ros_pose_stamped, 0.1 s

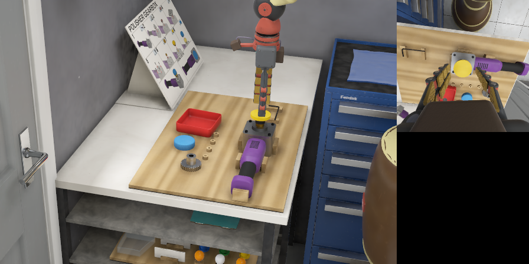R 503 -87 154, 0 0 -100, -11 99 0, 70. Base. Camera 385 1549 943, 15 -87 -48, -98 -19 2
pose: {position: {x: 0.5030, y: -0.0869, z: 0.1544}, orientation: {x: 0.053, y: -0.999, z: 0.000, w: 0.002}}
gripper: {position: 0.0699}
base: {forward: 0.0000, left: 0.0000, turn_left: 0.000}

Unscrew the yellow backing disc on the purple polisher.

pose: {position: {x: 0.5033, y: -0.0872, z: 0.1480}, orientation: {x: 0.053, y: -0.999, z: 0.000, w: 0.002}}
base: {forward: 0.0001, left: 0.0000, turn_left: 0.000}
